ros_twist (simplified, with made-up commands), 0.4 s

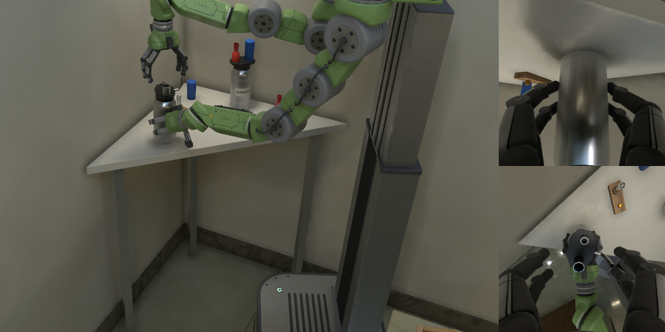R 574 -250 1068, -1 0 -100, -85 -52 0, 97, tips 19 -56 147, 18 56 147, -18 56 147, -18 -56 147. L 572 -248 884, 49 -69 -53, 82 58 0, 67, tips 18 43 146, 18 -40 147, -18 -40 147, -18 43 146. Base. Camera 359 1517 1942, -3 -82 -57, -100 0 6

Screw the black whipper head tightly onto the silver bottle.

right_twist: {linear: {x: 0.000, y: 0.002, z: -0.041}, angular: {x: 0.01, y: -0.01, z: 2.03}}
right_gripper: {position: 0.097}
right_thumb: {thumb_x: 0.000, thumb_y: 0.000, thumb_z: 0.000}
right_index: {index_x: 0.000, index_y: 0.000, index_z: 0.000}
right_middle: {middle_x: 0.000, middle_y: 0.000, middle_z: 0.000}
right_ring: {ring_x: 0.000, ring_y: 0.000, ring_z: 0.000}
left_twist: {linear: {x: 0.000, y: 0.000, z: 0.000}, angular: {x: 0.00, y: 0.00, z: 0.00}}
left_gripper: {position: 0.053}
left_thumb: {thumb_x: 0.000, thumb_y: 0.000, thumb_z: 0.000}
left_index: {index_x: 0.000, index_y: 0.000, index_z: 0.000}
left_middle: {middle_x: 0.000, middle_y: 0.000, middle_z: 0.000}
left_ring: {ring_x: 0.000, ring_y: 0.000, ring_z: 0.000}
cmd_vel: {linear: {x: 0.000, y: 0.000}, angular: {z: 0.000}}
